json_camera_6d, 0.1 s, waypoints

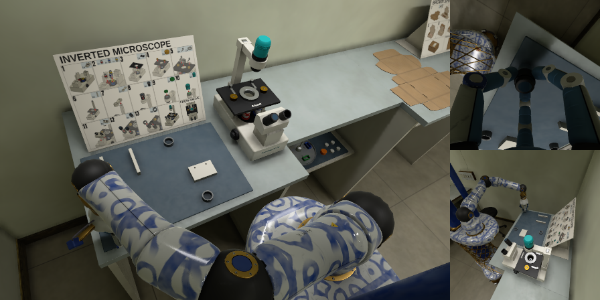R -277 207 698, -14 61 78, -45 -74 50, 24, tips 0 -20 146, 17 10 146, -18 10 146. Base. Camera 754, 14 -61 -78
{"arm": {"position": [-0.277, 0.207, 0.698], "rotation": [-0.882, 0.282, -0.377, -0.450, -0.740, 0.501], "gripper": 0.024, "thumb": [0.000, -0.020, 0.146], "index": [0.017, 0.010, 0.146], "middle": [-0.018, 0.010, 0.146]}, "base": [0.000, 0.000, 0.000]}

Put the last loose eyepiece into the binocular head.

{"arm": {"position": [-0.271, 0.167, 0.679], "rotation": [-0.882, 0.285, -0.374, -0.451, -0.739, 0.501], "gripper": 0.009, "thumb": [0.000, -0.006, 0.140], "index": [0.000, 0.000, 0.137], "middle": [0.000, 0.000, 0.136]}, "base": [0.000, 0.000, 0.000]}
